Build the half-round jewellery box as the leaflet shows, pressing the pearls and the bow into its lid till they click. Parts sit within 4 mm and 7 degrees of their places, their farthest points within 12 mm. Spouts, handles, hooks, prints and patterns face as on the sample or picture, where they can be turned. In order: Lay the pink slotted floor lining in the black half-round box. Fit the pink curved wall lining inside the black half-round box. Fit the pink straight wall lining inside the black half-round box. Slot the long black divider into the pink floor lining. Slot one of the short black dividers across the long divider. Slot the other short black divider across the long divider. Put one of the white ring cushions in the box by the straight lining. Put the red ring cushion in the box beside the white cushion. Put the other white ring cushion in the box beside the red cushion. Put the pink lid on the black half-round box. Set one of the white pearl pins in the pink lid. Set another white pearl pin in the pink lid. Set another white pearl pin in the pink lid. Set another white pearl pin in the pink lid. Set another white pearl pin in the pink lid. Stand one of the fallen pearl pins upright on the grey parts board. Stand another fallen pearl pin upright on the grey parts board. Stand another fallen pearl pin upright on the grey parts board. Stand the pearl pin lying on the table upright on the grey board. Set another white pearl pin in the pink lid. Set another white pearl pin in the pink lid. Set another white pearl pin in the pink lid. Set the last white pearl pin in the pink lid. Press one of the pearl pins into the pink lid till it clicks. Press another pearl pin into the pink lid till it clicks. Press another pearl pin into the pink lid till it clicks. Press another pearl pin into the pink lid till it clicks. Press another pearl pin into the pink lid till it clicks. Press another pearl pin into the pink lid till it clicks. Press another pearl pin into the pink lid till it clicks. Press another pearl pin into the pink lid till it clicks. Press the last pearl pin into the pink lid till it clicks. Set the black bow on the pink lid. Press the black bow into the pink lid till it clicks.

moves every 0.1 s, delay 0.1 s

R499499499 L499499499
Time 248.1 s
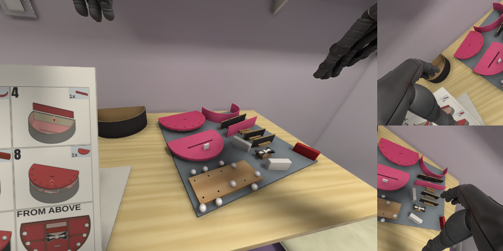C530 R565503301500600500489500599096t515488623i521606624m504606625r487607622l472604602e615511250 L472487292500600500511500401096t515512623i521394624m504394625r487393622l472396602e421491243 E494503

hold
Li501500500r500511501l500502501
Li502500500m501500500r500542494l502524507
Li502500500m502500500r502563467l506554496
Lr503551448l507561468
Ll505539455
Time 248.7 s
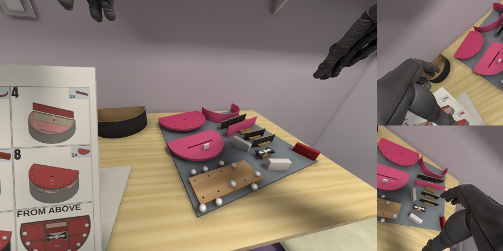C530 R565503301500600500489500599096t515488623i521606624m504606625r487607622l472604602e615511250 L472487292500600500511500401096t515512623i523395624m505394625r488437614l474423609e421491243 E494503

Ll501511465
Ll500499483
Lr500500495
Ll501500497
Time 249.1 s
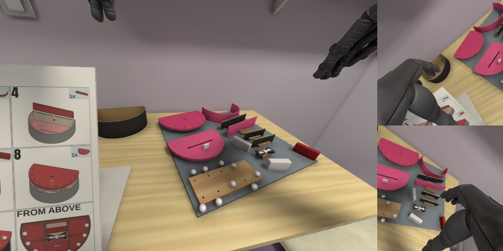C530 R565503301500600500489500599096t515488623i521606624m504606625r487607622l472604602e615511250 L472487292500600500511500401096t515512623i523394624m506394625r490460571l478461563e421491243 E494503

Ri501500500r500489501l500498501
Ri502500500m501500500r500458494l502476507
Ri502500500m502500500r502437467l506446496
Rm502500500r503449447l507439468
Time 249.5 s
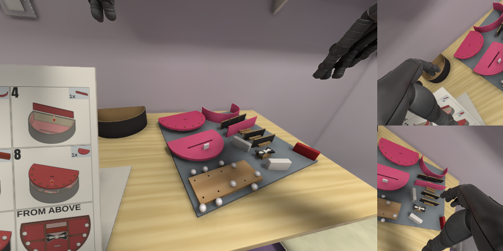C530 R565503301500600500489500599096t515488623i522605624m504606625r487590622l472598605e615511250 L472487292500600500511500401096t515512623i523394624m506394625r490460567l479461560e421491243 E494503

Rr502476456l505461455
Rr501496479l501489465
Rl500501483
Rr500500498
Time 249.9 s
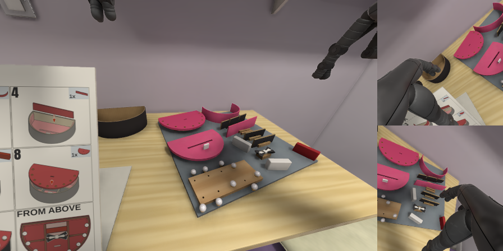C530 R565503301500600500489500599096t515488623i523606624m506606625r490539571l478538566e615511250 L472487292500600500511500401096t515512623i523394624m506394625r490460567l479461560e421491243 E494503

Rr500501496l501500497 E509502
E531506
Rr500500498 E563511
Rr500500499 E596517
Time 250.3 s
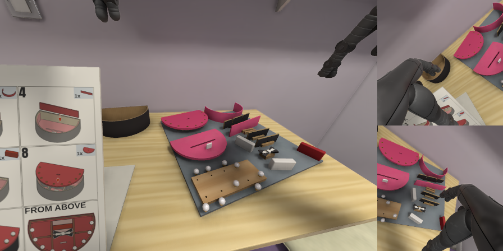C530 R568503298500600500493500600096t515488623i523606624m506606625r490540567l479539560e616511246 L474487293500600500507500400096t515512623i523394624m506394625r490460567l479461560e422490246 E496503

E623523
E640526
E645527
E637525
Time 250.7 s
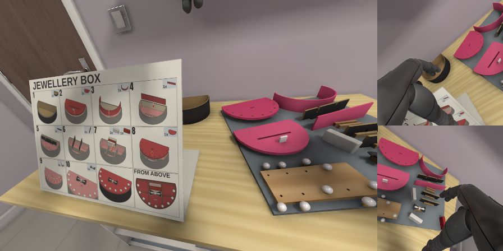C533 R592502266500600500534500594096t515488623i523606624m506606625r490540566l479539560e615510199 L505486298500600500466500406096t515512623i523394624m506394625r490460567l479461560e437490277 E523508

E616521
E584515
hold
hold
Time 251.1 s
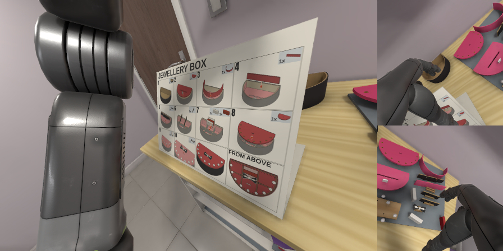C528 R600504214500600500577500563096t515488623i523606624m506606625r490540566l479539560e585512144 L541488286500600500423500437096t515512623i523394624m506394625r490460567l479461560e473491303 E555514

hold
L498499500
hold
hold
hold
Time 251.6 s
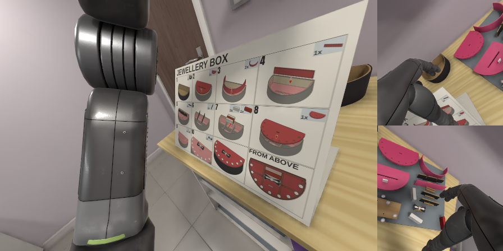C527 R599504209500600500580500560096t515488623i523606624m506606625r490540566l479539560e581512140 L544488284500600500420500440096t515512623i523394624m506394625r490460567l479461560e476491304 E557514

hold
R498498501
R498499503502501501500
R497499506504502502500
R497500509505503503500
R496501512507504504500e500500499
R496501515509505505500e499500498
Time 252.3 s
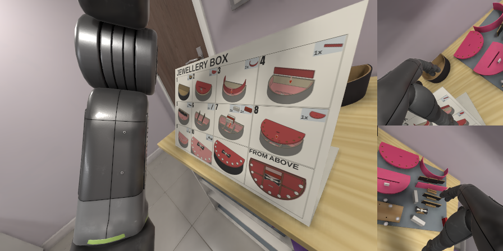C527 R598504211497600504582500558096t515488623i523606624m506606625r490540566l479539560e581512141 L544488284500600500420500440096t515512623i523394624m506394625r490460567l479461560e476491304 E557514

R495501516511506506500e500501498
R494501519512506508500e501503499
R493501521514507510500e501502499
R492501523515509512500e501502499
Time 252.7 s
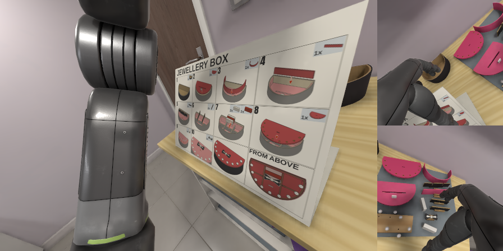C527 R597505219489598519586500551096t515488623i523606624m506606625r490540566l479539560e581513140 L544488284500600500420500440096t515512623i523394624m506394625r490460567l479461560e476492304 E557514

R491500525516510515500e501502499
R490500526517510517500e501503499
R489499526518511519500e501504498
R489498527519512522500e501504497
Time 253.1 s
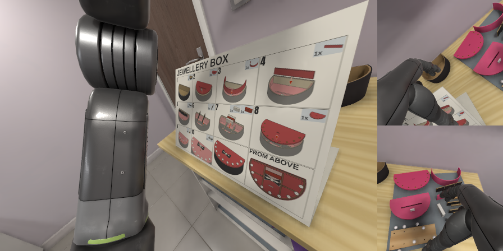C527 R593506229474587542591508540096t515488623i523606624m506606625r490540566l479539560e581513139 L544488284500600500420500440096t515512623i523394624m506394625r490460567l479461560e476492304 E557514

R488496527519512525500e501503497
R488496526519513528500e501503497
R489496525519514531500e501504497
R491495524518515534500e501504498
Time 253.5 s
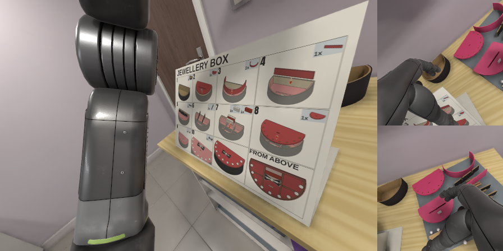C527 R588504241458561567591531529096t515488623i523606624m506606625r490540566l479539560e581515138 L544488284500600500420500440096t515512623i523394624m506394625r490460567l479461560e476492304 E557514

R492494522518515537500e501504498
R493493520517514540500e501504497
R495492518517514542500e501504497
R498493516516515545500e501504497
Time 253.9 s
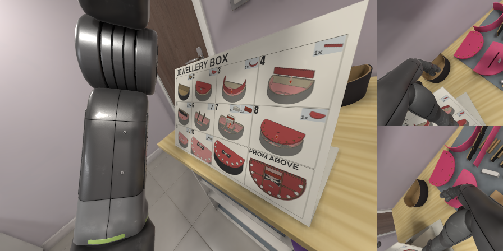C527 R585500251454518587570567524096t515488623i523606624m506606625r490540566l479539560e581516136 L544488284500600500420500440096t515512623i523394624m506394625r490460567l479461560e476491304 E557514

R502495514514514547500e501505497
R505496512513513549500e501505498
R507497510513513550500e501505497
R509499508512513552500e501504497
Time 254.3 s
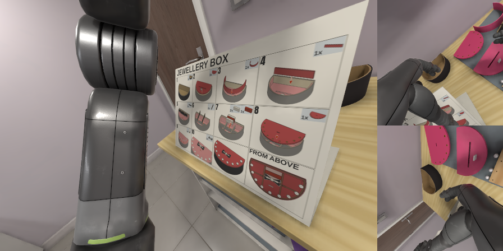C527 R586496258475474593521593531096t515488623i523606624m506606625r490540566l479539560e581517135 L544488284500600500420500440096t515512623i523394624m506394625r490460567l479461560e476491304 E557514

R511501505512511553500e501504497
R513505503511510554500e501505497
R515507502511510554500e501506497
R516508501511509553500e501505498
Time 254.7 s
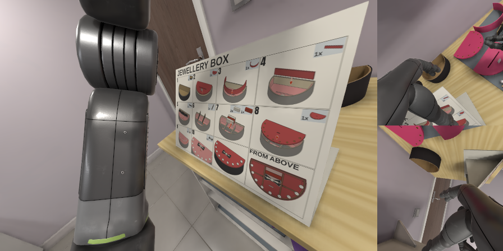C527 R593497260519457588460579547096t515488623i523606624m506606625r490540566l479539560e581519133 L544488284500600500420500440096t515512623i523394624m506394625r490460567l479461560e476492304 E557514

R516510499512508553500
R516511498512507551500
R516514497513507550500
R517515496513506548500
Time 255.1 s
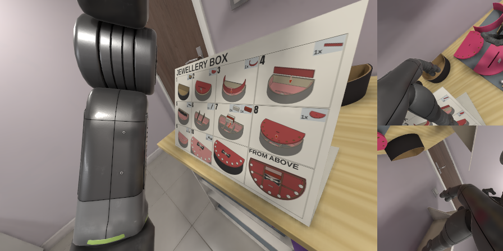C527 R603502259560477577425516564096t515488623i523606624m506606625r490540566l479539560e581521131 L544488284500600500420500440096t515512623i523394624m506394625r490460567l479461560e476491304 E557514

R516515495513506546500e502506498
R516515494514506544500e500503498
R514514493514506542500e500502498
R514516493514505539500e501504499
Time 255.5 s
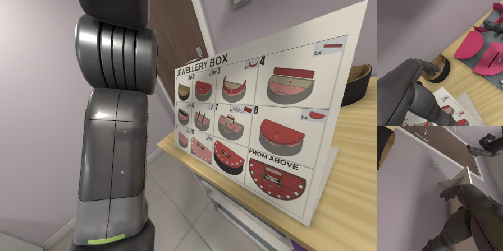C527 R610509257571503570436464568096t515488623i523606624m506606625r490540566l479539560e581522130 L544488284500600500420500440096t515512623i523394624m506394625r490460567l479461560e476491304 E557514

R513514493514506536500e501503499
R512515492514506533500e501504499
R512513492514506531500e501503499
R511512492513505527500e500501499
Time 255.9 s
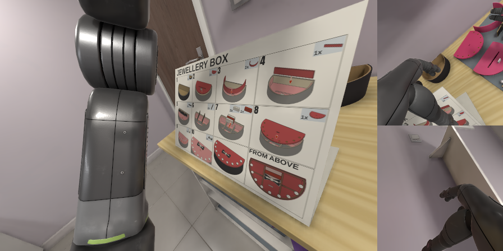C527 R616517254568528567471425560096t515488623i523606624m506606625r490540566l479539560e581524129 L544488284500600500420500440096t515512623i523394624m506394625r490460567l479461560e476492304 E557514

R510512492512505524500e500501499
R509510492511505521500e501503500
R507509493510505519500e501502500
R505507494508504515500e501501501
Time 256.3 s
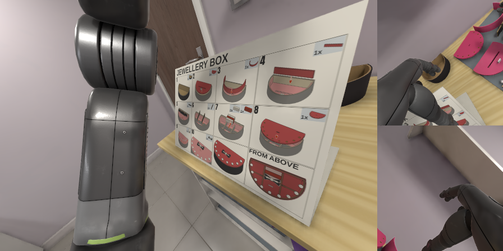C527 R620523251561539569505412547096t515488623i523606624m506606625r490540566l479539560e581525128 L544488284500600500420500440096t515512623i523394624m506394625r490460567l479461560e476491304 E557514

R504506495507503512500e500499501
R504505496506503510500
R502502497504502507500
R501501498
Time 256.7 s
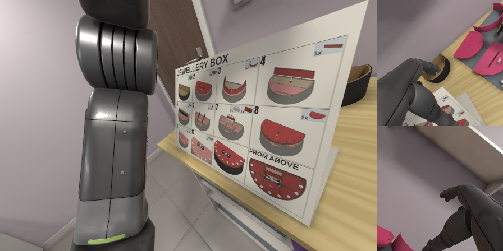C527 R623527249556544570525410535096t515488623i523606624m506606625r490540566l479539560e581525127 L544488284500600500420500440096t515512623i523394624m506394625r490460567l479461560e476492304 E557514

R499499499501501501500
hold
hold
hold
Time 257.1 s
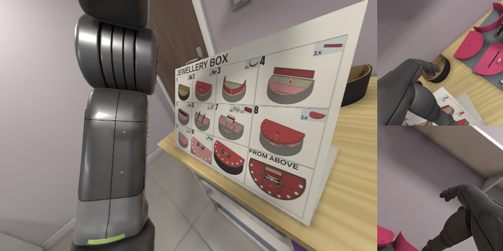C527 R623527248556544570528410534096t515488623i523606624m506606625r490540566l479539560e581526127 L544488284500600500420500440096t515512623i523394624m506394625r490460567l479461560e476491304 E557514

hold
hold
R498497500
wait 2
R498498500
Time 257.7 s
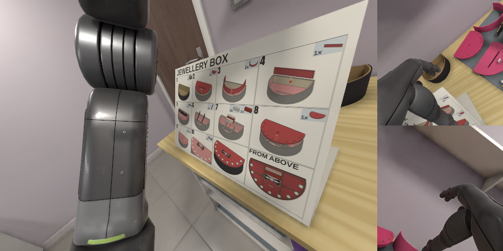C527 R623527248556544570527410534096t515488623i523606624m506606625r490540566l479539560e581525127 L544488284500600500420500440096t515512623i523394624m506394625r490460567l479461560e476491304 E557514

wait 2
R498496500e502503501 L498497500
R496488500500500499500e507516500 L495489498500500499500e498492498
R495477498e509522500 L494479496501500499500e496482497
R496468496501500499500e507516501 L493470496e497475496
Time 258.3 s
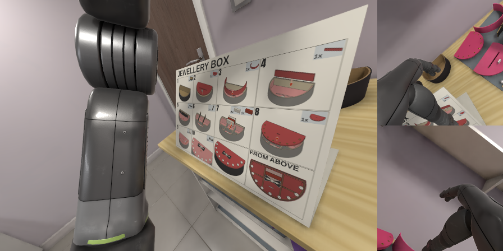C527 R624526249556543570527410534096t515488623i523606624m506606625r490540566l479539560e584534128 L545488285501600500419501441096t515512623i523394624m506394625r490460567l479461560e477492304 E557514

R497467497e504510505 L496469498501500499500e500475496
R499472501e503509509 L499473502e503478496
R502479503e502511511 L503479504499500500500e504482497
R503487503499500501500e500514512 L504485505499500501500e503485499
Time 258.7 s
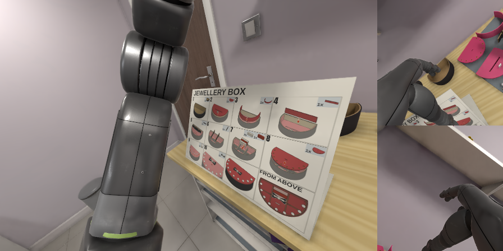C525 R632530252558543569527409533096t515488623i523606624m506606625r490540566l479539560e592552134 L554492290501600501418502442096t515512623i523394624m506394625r490460567l479461560e487499309 E557514

R503496503e498520512 L504493504499500501500e502489502
R501502502e499521510 L502500502
Re500514506 L500502502
hold
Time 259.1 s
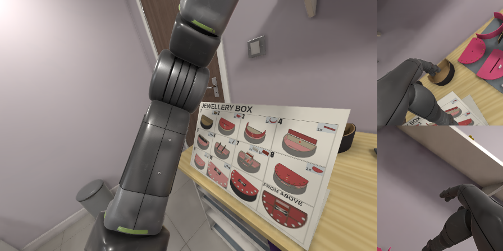C523 R639539255558544568528410534096t515488623i523606624m506606625r490540566l479539560e595568141 L561500294500600500418500443096t515512623i523394624m506394625r490460567l479461560e493504314 E557514

hold
L497497499500500500500
R498497499500500500500
B505505506
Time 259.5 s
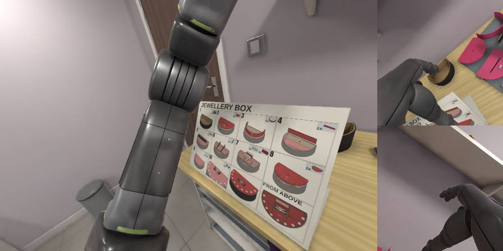C523 R638538255558544569528410533096t515488623i523606624m506606625r490540566l479539560e595568141 L561499294500600500418500443096t515512623i523394624m506394625r490460567l479461560e493504313 E557514

B513514516
B523524528
B531534539
B537541546
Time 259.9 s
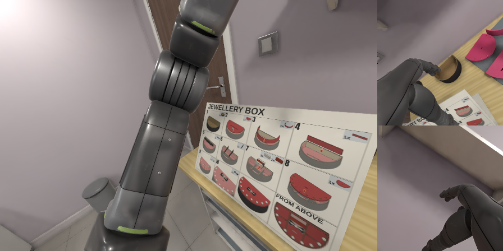C523 R639538256558544569528410533096t515488623i523606624m506606625r490540566l479539560e594568139 L561499295500600500418500443096t515512623i523394624m506394625r490460567l479461560e494504313 E557514

B540545550
B541546553
B540546552
B538543549
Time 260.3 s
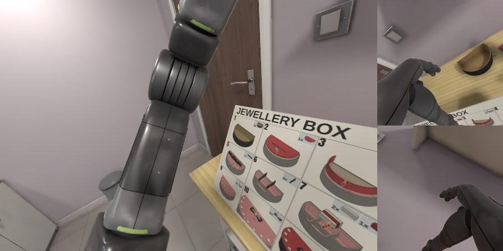C523 R638538255558544569528410534096t515488623i523606624m506606625r490540566l479539560e593568135 L561499294500600500418500443096t515512623i523394624m506394625r490460567l479461560e494504310 E557514

B534537543
B527529534
B519521524
B510511513
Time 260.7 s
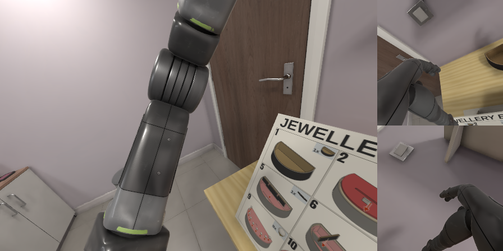C524 R638538255558544568528410534096t515488623i523606624m506606625r490540566l479539560e594568137 L560499294500600499418499443096t515512623i523394624m506394625r490460567l479461560e493503310 E557514

hold
hold
hold
hold
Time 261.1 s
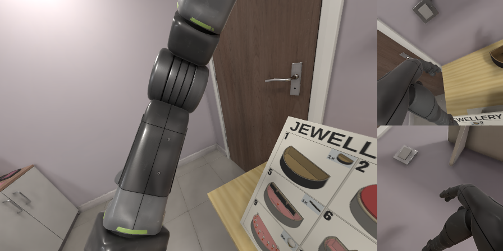C523 R638537255558544569528410533096t515488623i523606624m506606625r490540566l479539560e595568141 L560499293500600500418500443096t515512623i523394624m506394625r490460567l479461560e493503314 E557514

hold
hold
hold
hold
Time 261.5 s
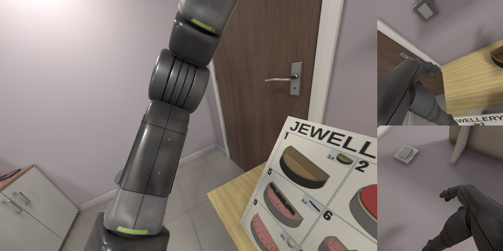C523 R638538255558544568528410534096t515488623i523606624m506606625r490540566l479539560e595568141 L561499294500600500418500443096t515512623i523394624m506394625r490460567l479461560e493503313 E557514

hold
hold
E498501
E485502
E462503
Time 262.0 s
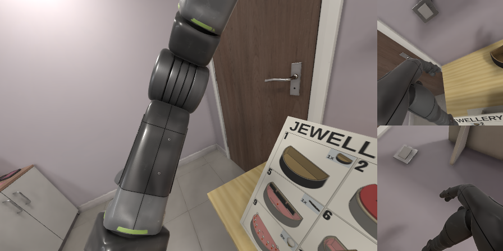C523 R638538256558544569528410534096t515488623i523606624m506606625r490540566l479539560e595568141 L560499294500600500418500443096t515512623i523394624m506394625r490460567l479461560e492503313 E557514

E431505
E401508
E374510
E354512
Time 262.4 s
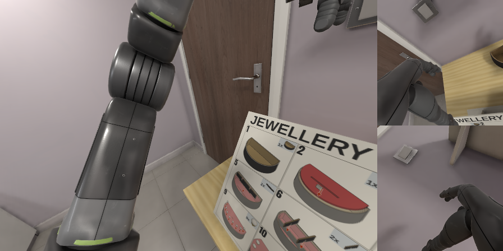C528 R628536287540544580520410539096t515488623i523606624m506606625r490540566l479539560e613566166 L543497306500600500434500425096t515512623i523394624m506394625r490460567l479461560e472502309 E543515

E340513
E335514
E337514
E347513
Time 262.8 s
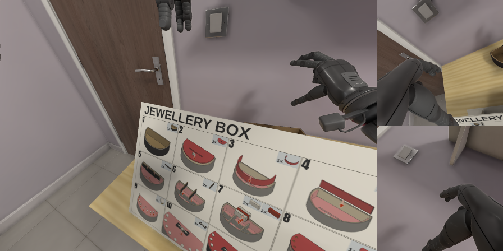C537 R567533352484544589493410543096t515488623i523606624m506606625r490540566l479539560e627563245 L487494317500600500491500400096t515512623i523394624m506394625r490460567l479461560e429498277 E506518

E365511
E390509
E420506
E453504
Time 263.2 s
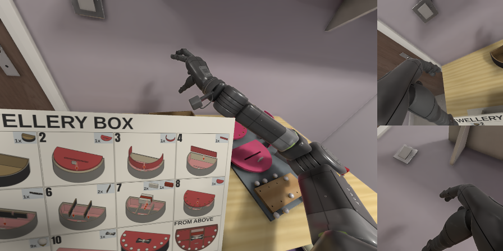C537 R487533368438544565470410532096t515488623i523606624m506606625r490540566l479539560e595563312 L440494295500600500547500412096t515512623i523394624m506394625r490460567l479461560e413498229 E471521

hold
hold
hold
hold
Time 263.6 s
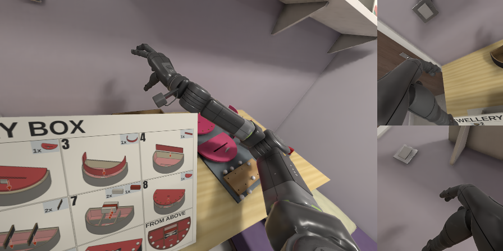C536 R464533364429544555465410527096t515488623i523606624m506606625r490540566l479539560e581563326 L429494284500600500561500421096t515512623i523394624m506394625r490460567l479461560e413499216 E462522

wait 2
R505500498499500499500t500503501i500494501m500497500
R510502498498501497500t500508501i500489501m500492500
R519505497496501495500t500512501i501486501m500488500
R526508497495501493500t500512500i501488500m500488500
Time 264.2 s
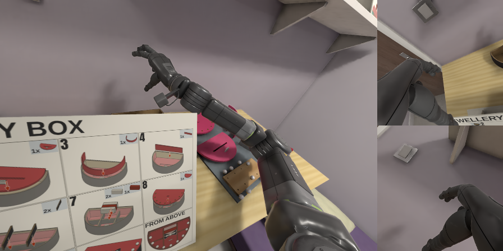C536 R467534364430547554463412529091t515493624i523597625m506601625r490540566l479539560e585561325 L429494284500600500561500421096t515512623i523394624m506394625r490460567l479461560e413498215 E462522

R536511496493502491500t500511500i500489500m500488500
R542514496491502489500t500512500i500489500m500488500
R546515495490502488500t500514500i500488500m500488500
R548516496489502487500t500512500i500488500m500488500
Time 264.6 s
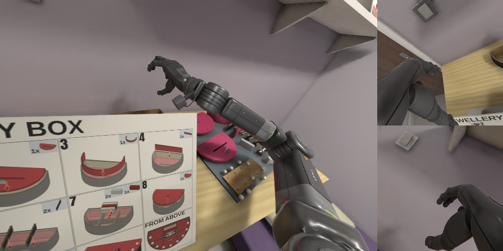C536 R480539363437559551455419537065t515506624i524584626m506587625r490540566l479539560e595557319 L429494284500600500561500421096t515512623i523394624m506394625r490460567l479461560e413499216 E462522

R549517496489503487500t500511500i500488500m500488500
R549518495488503487500t500510500i500489500m500488500
R548517493488502487500t500509500i500494500m500490500
R547517490488502487500t500508500i500496500m500495500
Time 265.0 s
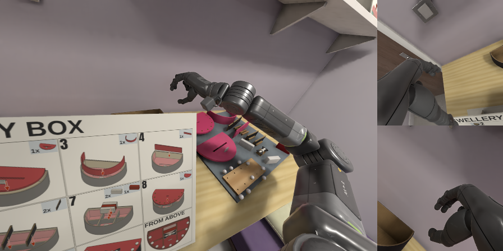C536 R500547362451576543443435550035t515520624i524569626m506572625r490540566l479539560e610552308 L429494284500600500561500421096t515512623i523394624m506394625r490460567l479461560e413499216 E462522

R546517486488502487500t500503500i500499500m500497500
R545518482488502487500t500500499i500499500
R544517479488502487500t500507498i499496498m500495498r500500499l500500499
R543518478488503488500t500502500i500500499m500499500r500501500e516499474
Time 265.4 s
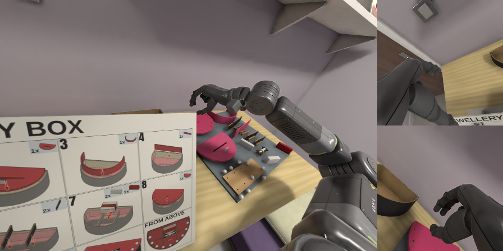C536 R520555357467589531435455561024t515527624i524565626m506566625r490540566l479539560e619550297 L429494285500600500561500421096t515512623i523394624m506394625r490460567l479461560e413499216 E462522

R542518477488503488500i500501500r500501500
R542518477488502488500t500498501r500500501
R542518478488502488500l500500501
R540517479489502489500
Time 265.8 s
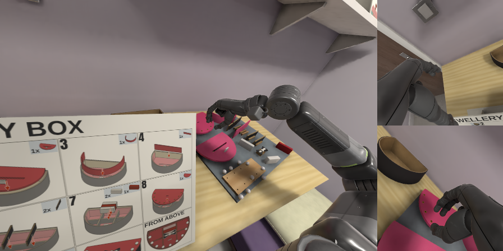C536 R538564348484597516432477569021t515529624i524565625m506565625r490541566l479539559e626550286 L429494285500600500561500421096t515512623i523394624m506394625r490460567l479461560e413499216 E462522

R534515481490502490500
R526512485492502492500r500500499
R516510491495501495500e503501491
R509509494497501497500
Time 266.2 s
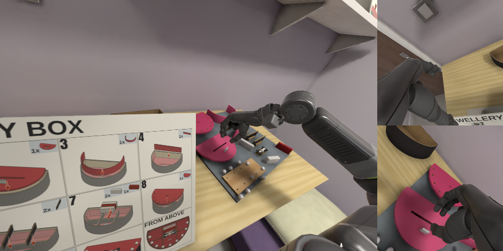C536 R553571340498600503432496573022t515529624i524565625m506565625r490540567l479539560e630548276 L429494285500600500561500421096t515512623i523394624m506394625r490460567l479461560e413499216 E462522

hold
R501501498
hold
hold
